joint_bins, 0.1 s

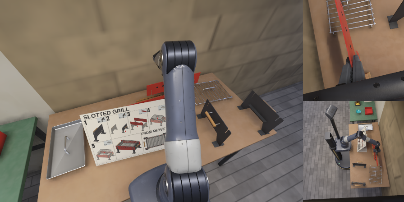R joints 16 53 63 -34 61 91, 597 -263 194, -1 -50 -87, -100 1 1, 2. Torso joints 541. Base. Camera 15 125 784, 61 -24 -75, -36 -93 0

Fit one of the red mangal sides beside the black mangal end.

136 125 130 127 127 124 1 128 128 128 128
